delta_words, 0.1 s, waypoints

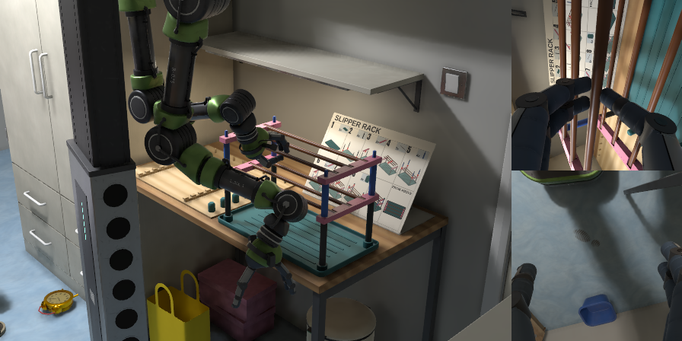R 18 928 1406, 0 100 0, 89 0 45, 126, tips 0 -75 146, 12 74 147, -12 74 147. L 71 718 1810, 65 50 58, -37 87 -34, 7, tips 0 11 145, 12 -13 146, -12 -13 146. Base. Camera 1007, 0 39 92, 100 0 0

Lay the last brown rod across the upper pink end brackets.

R away 1 tipaway 0i500500500m500500500 L up 1 tipleft 1 open 14t500508500i500494500m500494500 B500500500
